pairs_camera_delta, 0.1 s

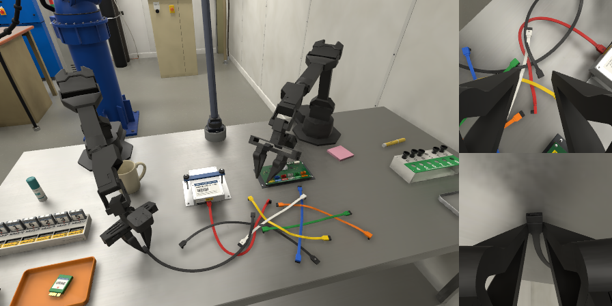R -234 263 707, 32 89 33, 63 -47 62, 13. L 98 68 734, -31 94 12, -79 -33 52, 32. Camera 646, -1 -80 -60

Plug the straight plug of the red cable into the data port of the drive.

R: position x=+0 y=+1 z=-1 rotation rx=+0.0 ry=-0.6 rz=-0.3 grip=-4 | L: position x=+0 y=+0 z=+0 rotation rx=+0.0 ry=+0.0 rz=+0.0 grip=-1
